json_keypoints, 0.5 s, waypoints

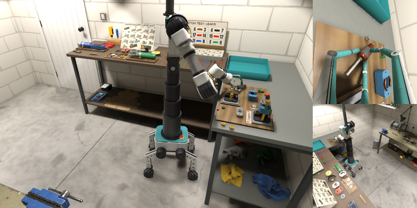R 522 34 876, 74 32 -59, 61 -68 40, 40, tips 0 -26 200, 23 13 199, -23 13 199. Base. Camera 22 -1445 1658, -9 83 -54, 100 9 -2
{"arm": {"points": [433.1, -4.4, 947.6, 503.7, 53.8, 864.5, 540.2, 13.4, 888.4], "thumb": [0.0, -25.9, 199.5], "index": [22.7, 12.8, 199.4], "middle": [-23.0, 13.2, 199.4]}, "base": [0.0, 0.0, 0.000]}

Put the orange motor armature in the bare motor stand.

{"arm": {"points": [433.3, -4.4, 947.8, 510.3, 46.7, 868.8, 534.0, 20.3, 884.3], "thumb": [0.0, -1.3, 191.1], "index": [-6.8, -4.4, 186.9], "middle": [7.1, -5.7, 186.6]}, "base": [0.0, 0.5, 0.000]}
